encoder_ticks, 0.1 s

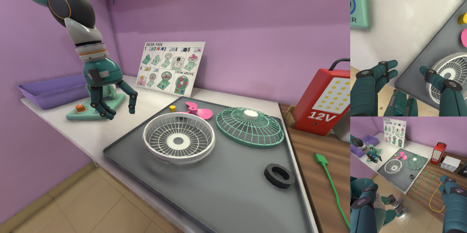R joints 35 90 29 136 123 -74 108, 308 -188 426, 39 63 -67, 79 -60 -11, 126, tips 0 -75 146, 12 74 147, -12 74 147. L joints 25 119 -49 137 -97 37 4, 268 404 80, 13 -7 -99, 77 -62 14, 45, tips 0 32 145, 12 -31 146, -12 -30 146. Torso joints 467. Base. Head 46 32. Camera 170 64 257, 59 61 -53, 72 -70 0
2451,3071,2375,3595,3451,1203,3272,126,0,-75,146,12,74,147,-12,74,147,2333,3406,1492,3606,947,2474,2088,45,0,32,145,12,-31,146,-12,-30,146,467,0,0,2048,2570,2413

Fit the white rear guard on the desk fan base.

2451,3071,2375,3596,3451,1204,3272,126,0,-75,146,12,74,147,-12,74,147,2340,3410,1439,3589,1090,2310,1839,46,0,32,145,12,-31,146,-12,-30,146,467,0,0,2048,2570,2413
